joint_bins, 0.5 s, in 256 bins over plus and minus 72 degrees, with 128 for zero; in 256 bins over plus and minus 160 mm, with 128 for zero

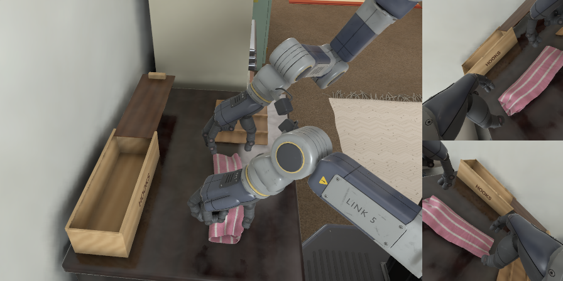R joints 14 31 -65 103 2 -90 48, 460 11 70, 0 0 -100, 99 11 0, 62, tips 15 8 125, 24 85 125, 7 85 125, -10 40 66, -22 39 60. L joints 73 53 -98 115 34 -67 32, 461 211 69, -1 -1 -100, -98 20 0, 68, tips 15 -6 125, 24 -88 125, 6 -88 126, -10 -40 66, -22 -39 59. Torso joints 522. Base. Camera 443 651 626, 7 -76 -64, -100 -10 0

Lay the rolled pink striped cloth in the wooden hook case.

140 123 121 124 131 143 116 190 128 124 128 128 132 128 128 132 128 128 128 128 128 128 128 127 119 120 126 110 126 142 180 128 128 128 128 128 128 128 128 128 128 128 128 128 128 128 128 128 128 128
